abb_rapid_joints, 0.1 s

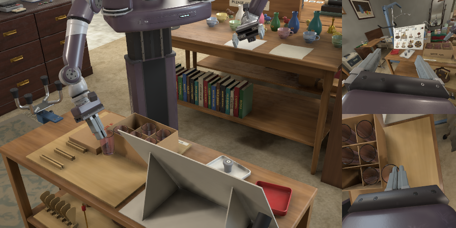R joints 38 48 77 19 51 36 69, 479 -390 113, 42 25 -88, 51 -86 0, 5. L joints 61 55 34 115 -93 -84 134, 349 251 303, 83 -56 -7, -54 -76 -37, 94. Torso joints 878. Base. Camera 1592 -537 796, -82 30 -49, 37 93 -5
T_ROB_R: MoveAbsJ [38.3,47.6,77.4,19.4,50.8,35.7,68.8], vmax, fine, tool0;
T_ROB_R: g_MoveTo 5.0;
T_ROB_L: MoveAbsJ [61.1,55.0,33.5,115.1,-93.0,-84.4,134.4], vmax, fine, tool0;
T_ROB_L: g_MoveTo 94.0;
Set_torso [878.2];
Set_base [0.0,0.0,0.0];

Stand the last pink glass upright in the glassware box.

T_ROB_R: MoveAbsJ [38.4,37.1,80.1,25.0,48.6,37.3,71.4], vmax, fine, tool0;
T_ROB_R: g_MoveTo 2.8;
T_ROB_L: MoveAbsJ [61.1,55.1,33.5,115.1,-93.0,-84.3,134.4], vmax, fine, tool0;
